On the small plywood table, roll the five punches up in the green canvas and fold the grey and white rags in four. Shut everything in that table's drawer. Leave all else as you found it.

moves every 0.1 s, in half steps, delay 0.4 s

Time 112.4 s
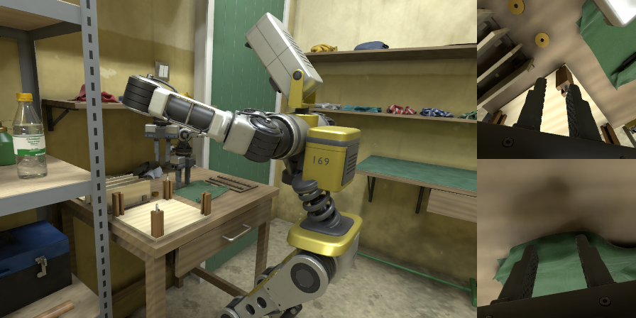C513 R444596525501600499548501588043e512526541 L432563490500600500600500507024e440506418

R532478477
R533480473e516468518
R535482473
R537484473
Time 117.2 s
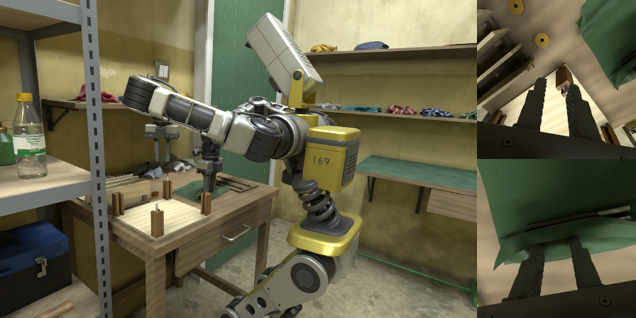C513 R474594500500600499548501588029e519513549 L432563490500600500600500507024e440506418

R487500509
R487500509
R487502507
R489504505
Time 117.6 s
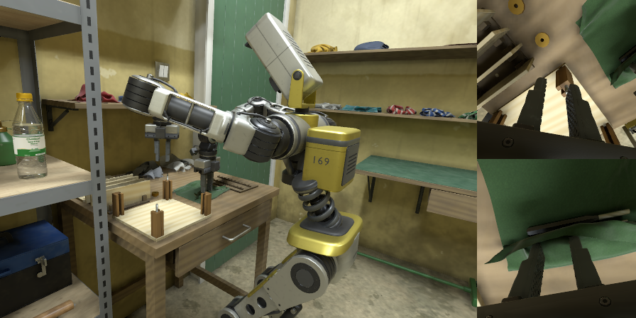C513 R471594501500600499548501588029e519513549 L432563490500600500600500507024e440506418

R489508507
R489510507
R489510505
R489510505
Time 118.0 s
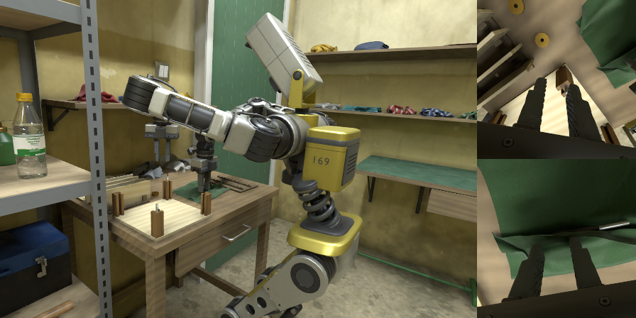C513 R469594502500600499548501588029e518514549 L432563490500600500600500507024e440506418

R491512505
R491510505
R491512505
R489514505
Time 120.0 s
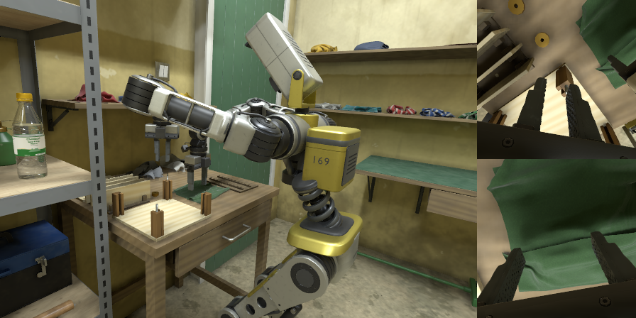C513 R462591506500600499544501590075e517514547 L432563490500600500600500507024e440506418

R508496499502472500500
R510496499502472500500
R510496497500472500500
R508496497500474500500
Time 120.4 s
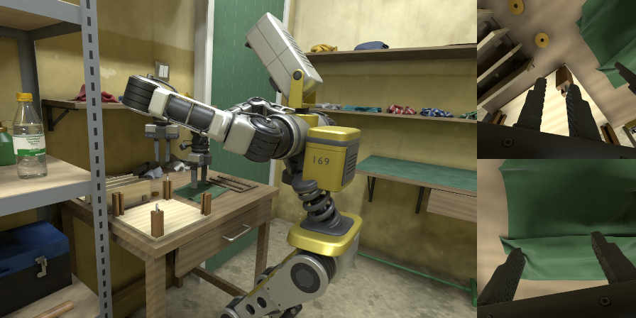C513 R464589505500600499525501597075e518513549 L432563490500600500600500507024e440506418

R508496497500474500500
R508494497500472500500
R508494497500472500500
R508496497500472500500
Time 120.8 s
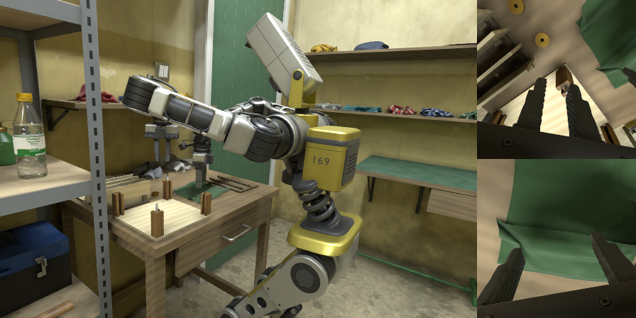C513 R466589505500600500505500600075e519513549 L432563490500600500600500507024e440506418

R508496497500474500500
R508498497500474500500
R508500497500472500500
R509502495500472500500
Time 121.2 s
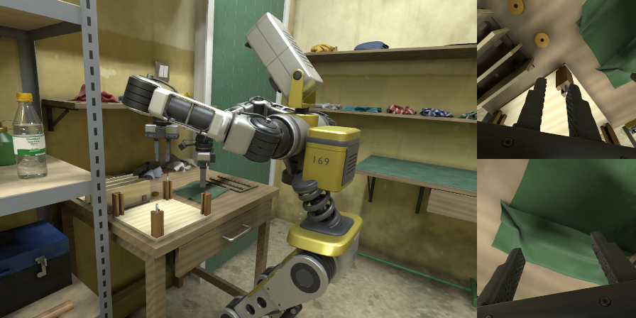C513 R468587504500600500484500599075e520513550 L432563490500600500600500507024e440506418

R509504495500474500500
R509504495500474500500
R509502495500472500500
R507502495500472500500
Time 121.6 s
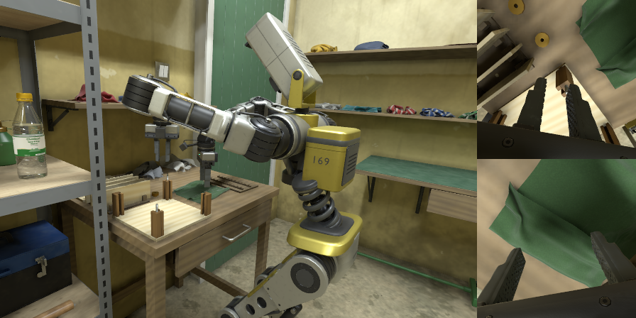C513 R470587503500600500462500592075e520513551 L432563490500600500600500507024e440506418

R506502497500472500500
R508502497500472500500
R509502495500474500500
R509502495500474500500
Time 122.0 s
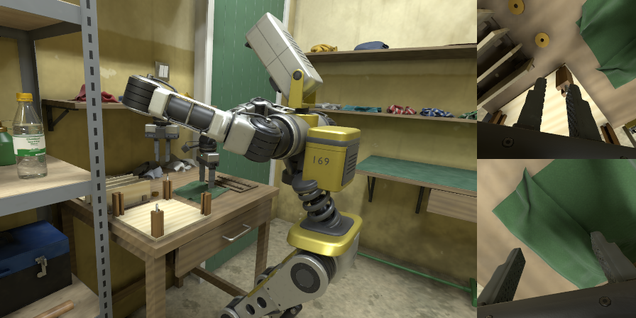C513 R471588502500600500446500584075e521514552 L432563490500600500600500507024e440506418

R507502495500472500500
R507502495500472500500
R509502495500474500500
R508502497500478500500
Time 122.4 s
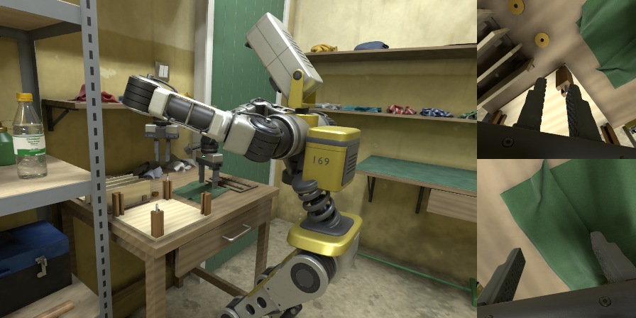C513 R473588501500600500430500571075e521515552 L432563490500600500600500507024e440506418

R506502497500482500500e500498500
R504502496500486500500
R502502498500490500500
R502502500500494498500
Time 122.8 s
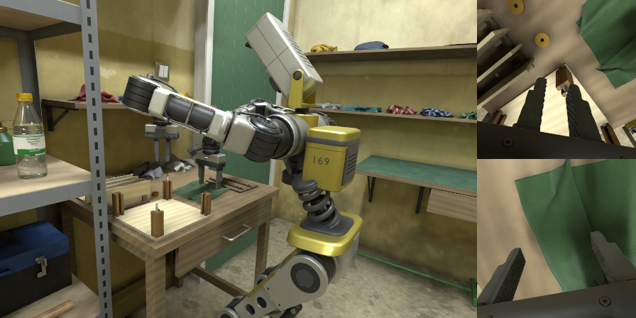C513 R475589500499600500417499556075e521515553 L432563490500600500600500507024e440506418

R500500500
hold
hold
R500518500
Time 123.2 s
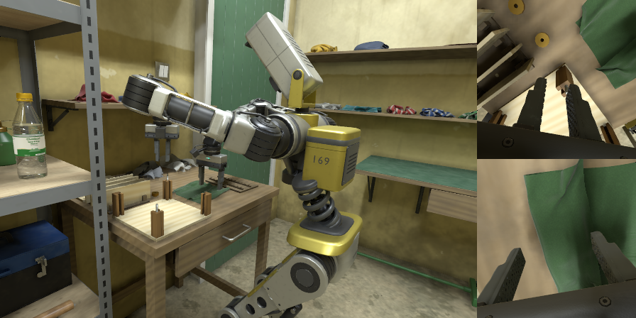C513 R476589500500600500413500549075e521515553 L432563490500600500600500507024e440506418

R500536502
R498546502
R498542502
R500526500
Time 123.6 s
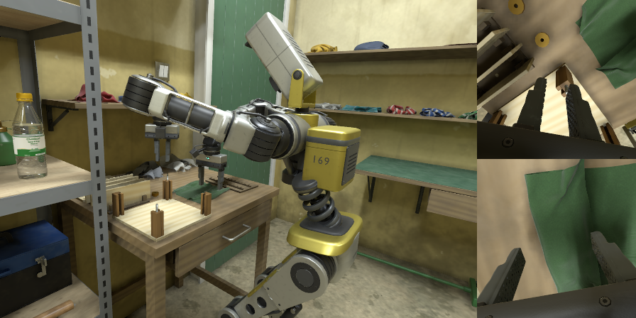C513 R475590500500600500413500549075e521516552 L432563490500600500600500507024e440506418

R500508500
hold
hold
R500500500500500502496
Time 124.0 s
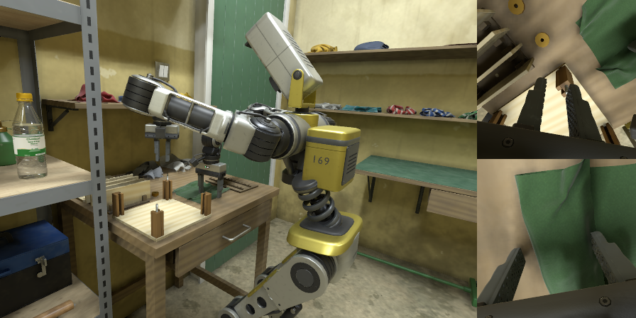C513 R475599500500600500413500549075e519520552 L432563490500600500600500507024e440506418

hold
hold
R500500500500500500496
hold
R500500500500500500496
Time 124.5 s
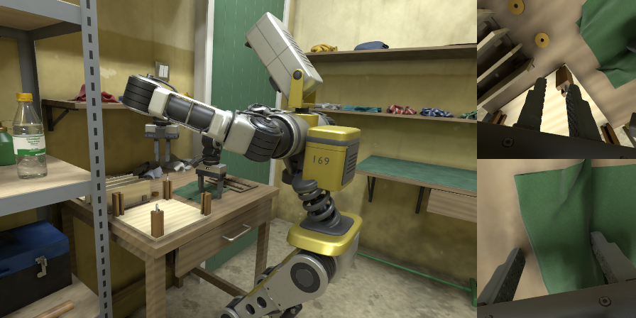C513 R475599500499600500413499549071e520520552 L432563490500600500600500507024e440506418

hold
R500500500500500500496
hold
R500500500500500500496
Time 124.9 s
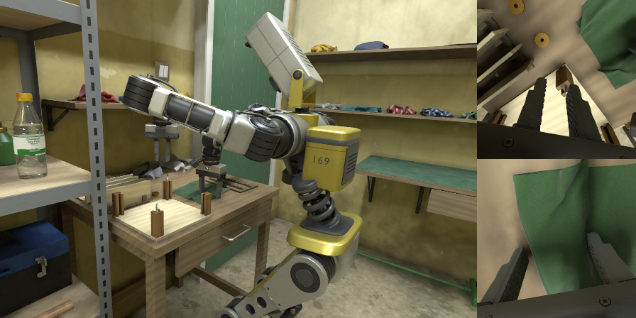C513 R475599500499600500413499549063e520520552 L432563490500600500600500507024e440506418

hold
R500500500500500500496
hold
R500500500500500500496
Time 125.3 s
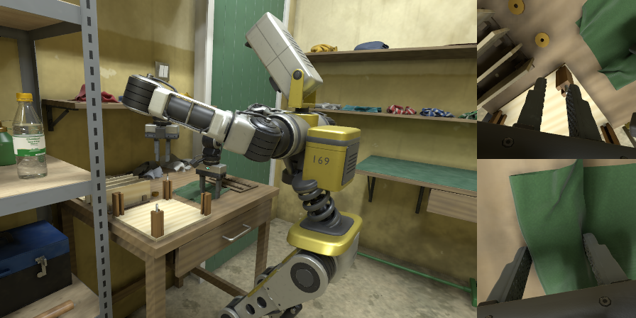C513 R475599500499600500413499549055e520520552 L432563490500600500600500507024e440506418

R500500500
R500500500500500500496
hold
hold
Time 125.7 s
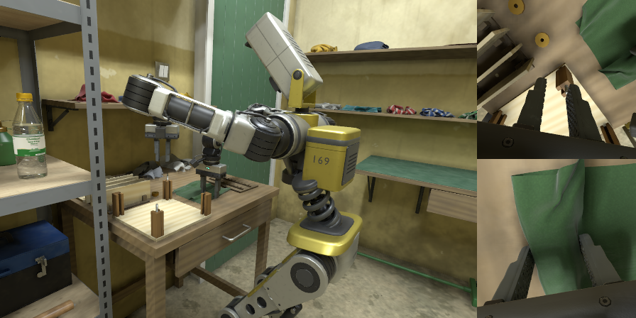C513 R475599500499600500413499549048e520520552 L432563490500600500600500507024e440506418

hold
R500500500500500500496
hold
hold
hold
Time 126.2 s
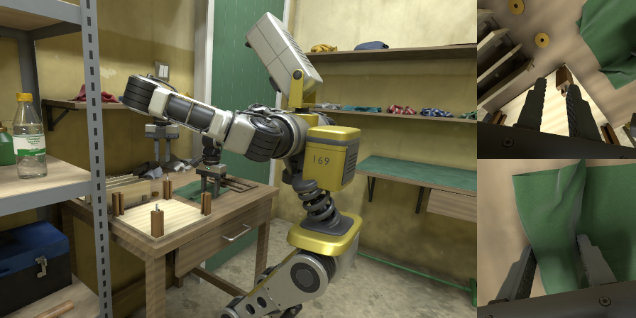C513 R475599500499600500413499549047e520520552 L432563490500600500600500507024e440506418

R500500500500502500500
R500500500498504498500
R500500500498506498500
R500500500500506500500
R500500500500506500500
R500500500500508500500
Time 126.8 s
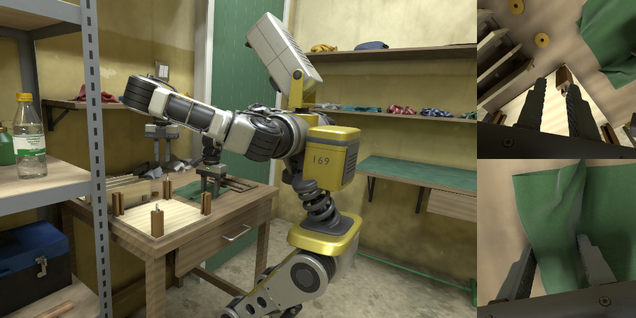C513 R475599500500600500413500550047e520520552 L432563490500600500600500507024e440506418

R500500500500508500500
R500500500500506500500
R500500500500506500500
hold
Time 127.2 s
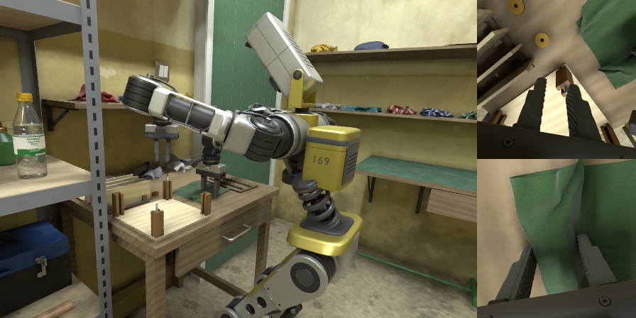C513 R475599500500600500416500554047e520521552 L432563490500600500600500507024e440506418

R500500500500502500500
hold
hold
R500500500500500500515
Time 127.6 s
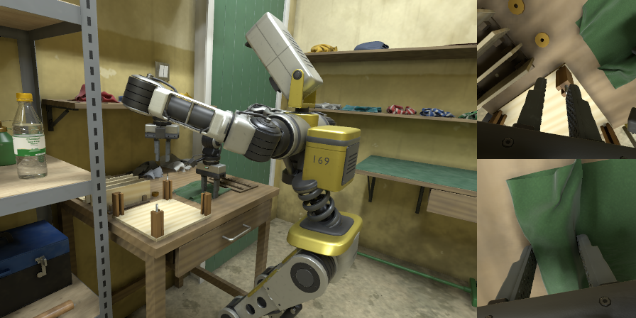C513 R475599500500600500418500558047e520520552 L432563490500600500600500507024e440506418

hold
hold
hold
hold
hold
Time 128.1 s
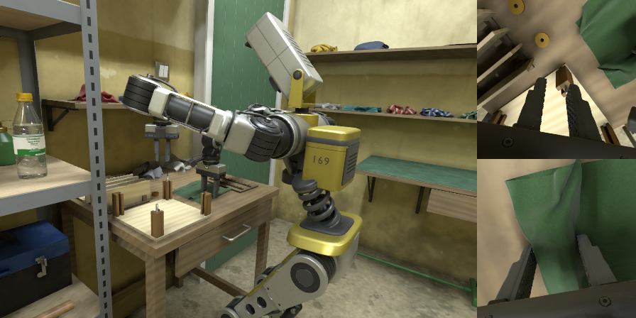C513 R475599500500600500419500558060e520520552 L432563490500600500600500507024e440506418

R500488500 L500502502
R500476500
R500466502 L500504504
R500460504500502498500 L499506508
R497462512500510500500 L501508510
R496474522500516500500e513478509 L503508510500498500500
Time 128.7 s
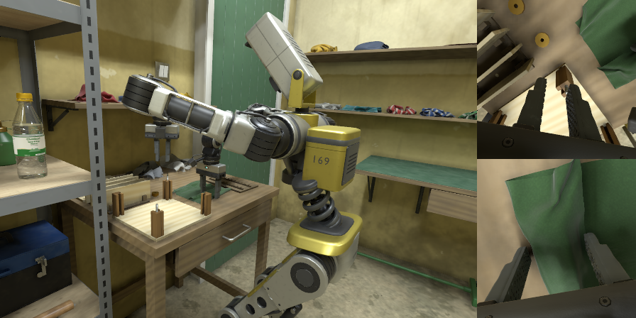C513 R475597500500600500419500558062e520519552 L432564490500600500600500507024e440506418

R495486530500522500500 L505508512500496500500
R495494536500526500500 L505508512500496500500
R495498538500526500500 L503506512502496500500
R495498536500526500500 L503506512502494500500
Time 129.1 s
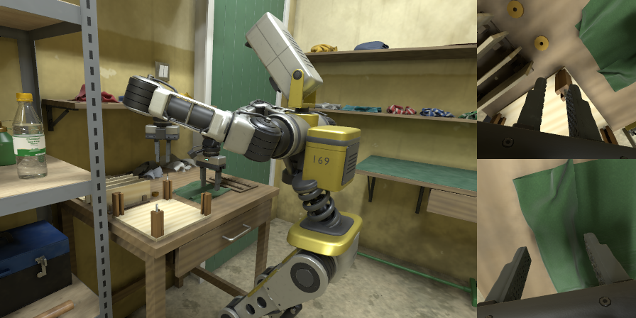C513 R475589502500600500422500562062e522515554 L432565491500600500600500507024e440506420

R495498536500526500500 L505506512
R495498536500526500500 L507508515500496500500
R493498535500526500500 L505508514500496500500
R493498535500526500500 L505508512500496500500
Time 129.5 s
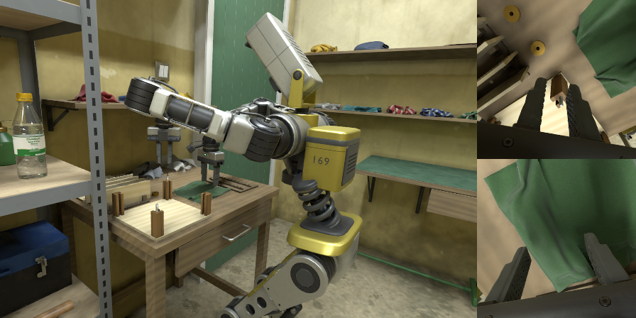C513 R474588509500600500434500575062e525514557 L433566494500600500599500510024e440507423

R495500536500526500500 L505508511500496500500
R495500536500526500500 L505508512500494500500
R488502539500528500500 L508512519500494500500
R482504543500528500500 L512518523500494500500
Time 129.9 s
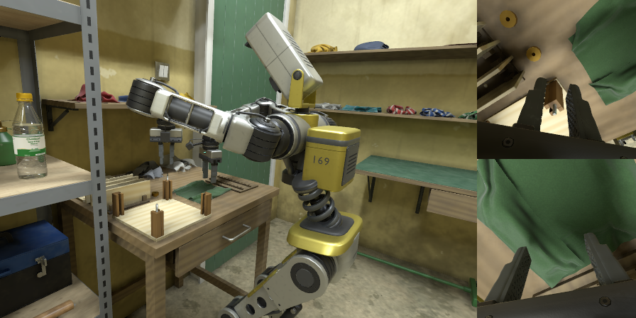C513 R472587517500600499451500587062e528514560 L434568497500600500599500513024e440508425

R478508544500526500500 L516524528500494500500
R474510546500526500500 L517530530500494500500
R474510544500526500500 L517534532500494500500
R476512538500524500500 L515538530500494500500
